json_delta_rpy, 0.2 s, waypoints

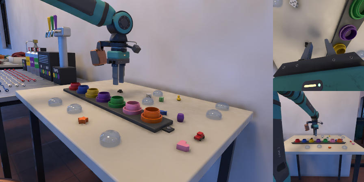R 549 -266 67, 0 1 -100, -98 -17 0, 42. Camera 0 -680 191, 84 50 -23, 52 -86 4

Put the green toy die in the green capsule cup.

{"arm": {"position": {"x": 18.0, "y": -67.5, "z": -0.5}, "rotation": {"roll": -0.4, "pitch": 0.3, "yaw": 2.5}}}
